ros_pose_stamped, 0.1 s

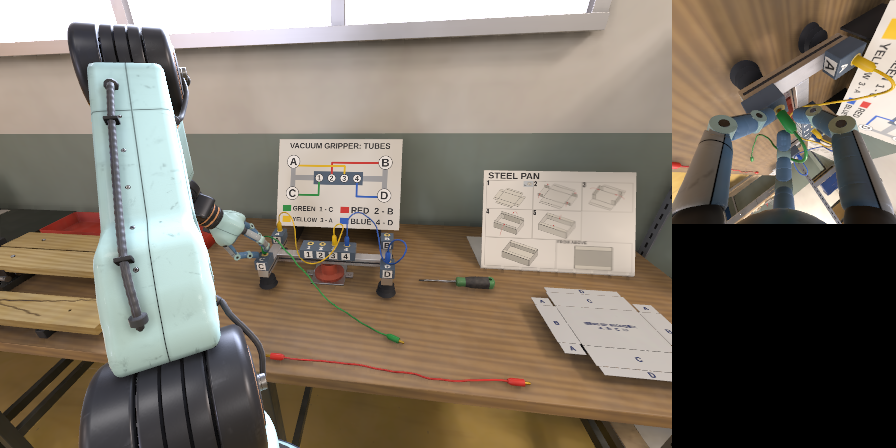R 526 162 132, 40 -49 -77, 51 -58 64, 25, tips 0 -20 146, 18 10 146, -18 10 147. Base. Camera -146 -159 578, 87 14 -47, 14 -99 -3
pose: {position: {x: 0.5257, y: 0.1620, z: 0.1317}, orientation: {x: 0.881, y: 0.331, z: 0.110, w: 0.320}}
gripper: {position: 0.0247}
thumb: {thumb_x: 0.0000, thumb_y: -0.0204, thumb_z: 0.1464}
index: {index_x: 0.0177, index_y: 0.0100, index_z: 0.1463}
middle: {middle_x: -0.0177, middle_y: 0.0098, middle_z: 0.1465}
base: {forward: 0.0000, left: 0.0000, turn_left: 0.000}

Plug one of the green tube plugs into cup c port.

pose: {position: {x: 0.5262, y: 0.1613, z: 0.1352}, orientation: {x: 0.903, y: 0.336, z: 0.086, w: 0.254}}
gripper: {position: 0.0249}
thumb: {thumb_x: 0.0000, thumb_y: -0.0206, thumb_z: 0.1465}
index: {index_x: 0.0178, index_y: 0.0096, index_z: 0.1464}
middle: {middle_x: -0.0180, middle_y: 0.0099, middle_z: 0.1466}
base: {forward: 0.0000, left: -0.0001, turn_left: 0.000}
